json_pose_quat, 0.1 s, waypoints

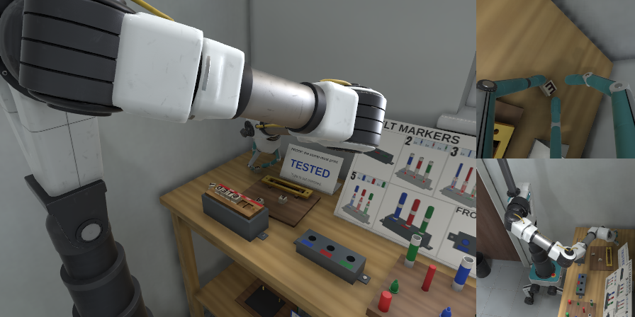R 629 98 34, 25 52 -82, 96 -1 29, 34, tips 0 -24 200, 20 12 200, -20 12 200. Camera -90 -539 568, 62 63 -47, 70 -72 -5
{"arm": {"position": [0.629, 0.098, 0.034], "rotation": [0.089, -0.648, -0.699, -0.289], "gripper": 0.034, "thumb": [0.000, -0.024, 0.200], "index": [0.020, 0.012, 0.200], "middle": [-0.020, 0.012, 0.200]}}

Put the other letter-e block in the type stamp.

{"arm": {"position": [0.632, 0.101, 0.024], "rotation": [0.086, -0.651, -0.696, -0.290], "gripper": 0.033, "thumb": [0.000, -0.022, 0.200], "index": [0.019, 0.011, 0.200], "middle": [-0.019, 0.011, 0.200]}}
